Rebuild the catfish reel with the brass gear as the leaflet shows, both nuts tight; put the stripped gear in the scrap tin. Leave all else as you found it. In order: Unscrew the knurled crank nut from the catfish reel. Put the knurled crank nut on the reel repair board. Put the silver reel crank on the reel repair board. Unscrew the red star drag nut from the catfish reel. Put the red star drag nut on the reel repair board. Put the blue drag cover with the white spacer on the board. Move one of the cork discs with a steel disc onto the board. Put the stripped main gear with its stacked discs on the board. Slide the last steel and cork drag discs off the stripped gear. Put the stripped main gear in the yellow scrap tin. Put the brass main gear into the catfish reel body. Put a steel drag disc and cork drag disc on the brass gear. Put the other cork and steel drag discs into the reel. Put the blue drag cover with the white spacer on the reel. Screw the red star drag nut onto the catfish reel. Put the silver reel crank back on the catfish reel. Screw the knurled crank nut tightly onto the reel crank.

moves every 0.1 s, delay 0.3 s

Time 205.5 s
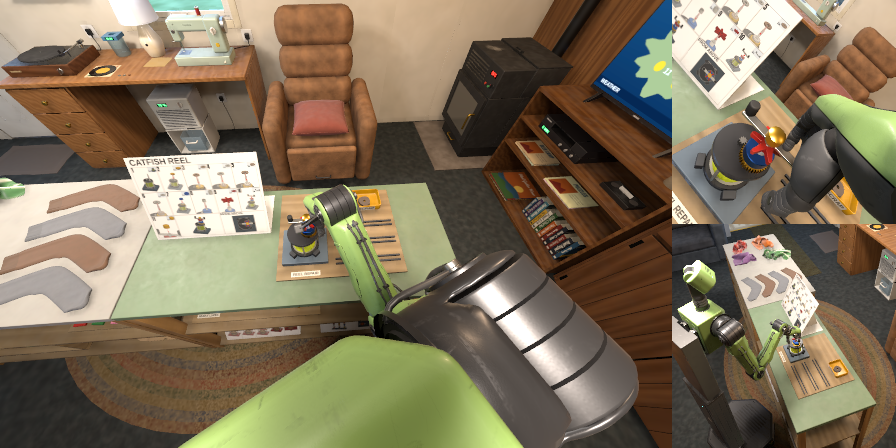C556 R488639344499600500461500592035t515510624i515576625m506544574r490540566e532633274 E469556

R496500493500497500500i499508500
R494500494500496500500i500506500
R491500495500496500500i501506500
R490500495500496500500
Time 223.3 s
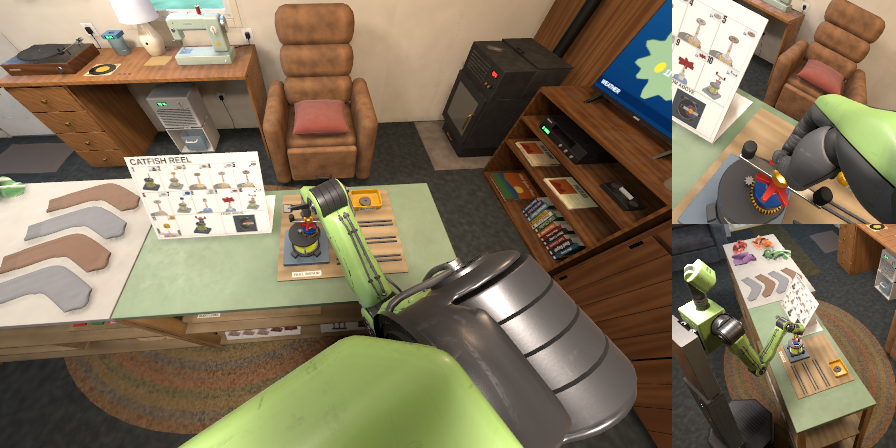C556 R480639351479598497485500599000t523551617i516557624m506545562r490543555e530632277 E469556

R499490499t490467506r500499505
R501484499500499498500t489473504i499502500m500499504r500500502
R500478499503494496500t496486500i499507500m500500501
R500476498506489494500t501495500i500509500
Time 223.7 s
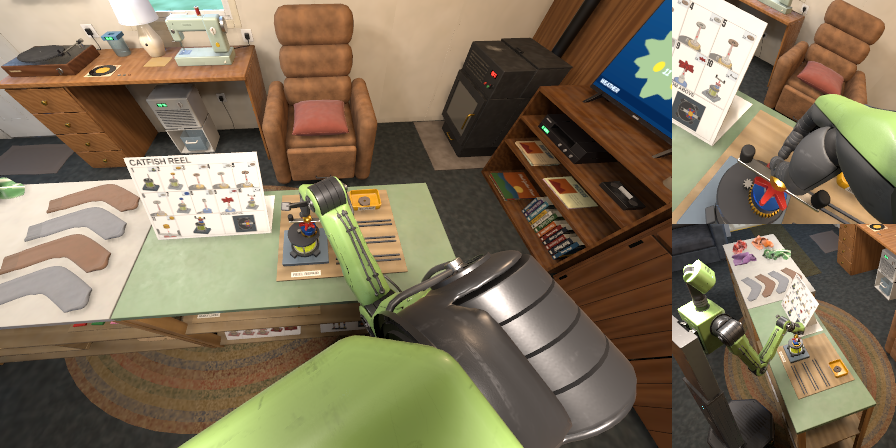C556 R479637353478598497484499599001t522540621i516567625m507544570r490541564e528632279 E469556

R501476496508487493500t503500500i500508500
R501477496509487493500
R502477496509488494500
R502479497508490495500
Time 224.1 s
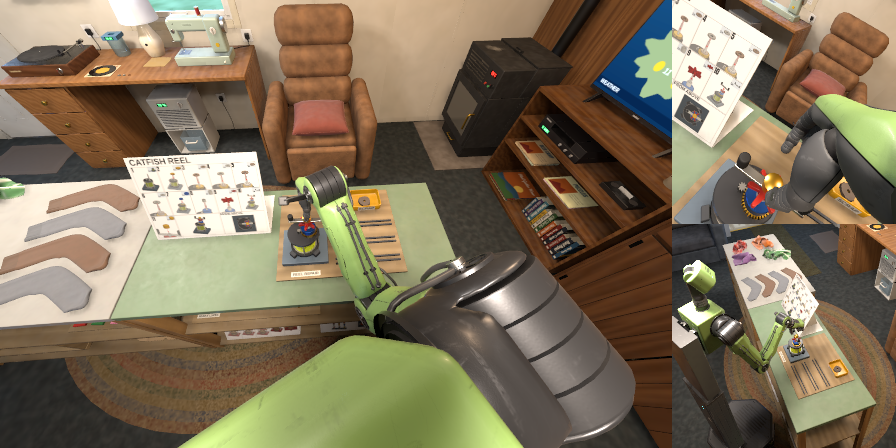C556 R479629352484599500476496597032t513512624i515576625m507543574r490541566e525630283 E469556

R501487498505494497500
R500496499
hold
R500500500500500500500
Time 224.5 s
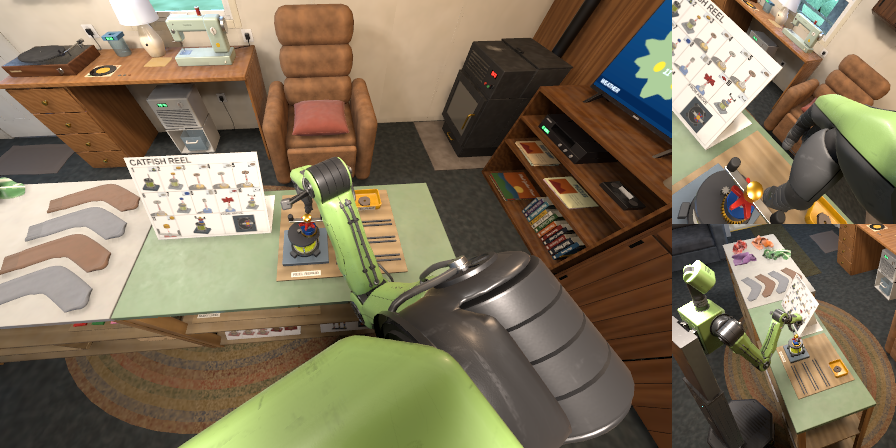C556 R481619351493599511458487590033t515514624i515579625m507543574r490541566e523629285 E469556

hold
hold
hold
hold
